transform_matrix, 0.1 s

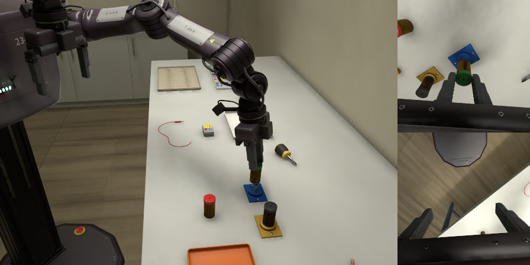R 308 10 323, 0 0 -100, 0 100 0, 110. L 700 233 103, 17 0 -98, 1 100 0, 28. Camera 932 -433 600, -45 74 -51, 86 52 0
right matrix: -1.000 0.000 -0.001 0.308 0.000 1.000 -0.003 0.010 0.001 -0.003 -1.000 0.323; gripper: 0.110
left matrix: -0.985 0.006 0.174 0.700 0.006 1.000 -0.003 0.233 -0.174 -0.002 -0.985 0.103; gripper: 0.028

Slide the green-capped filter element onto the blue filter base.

right matrix: -1.000 0.000 0.000 0.307 0.000 1.000 -0.001 0.010 0.000 -0.001 -1.000 0.323
left matrix: -0.984 0.005 0.177 0.703 0.005 1.000 -0.001 0.234 -0.177 0.000 -0.984 0.100; gripper: 0.001
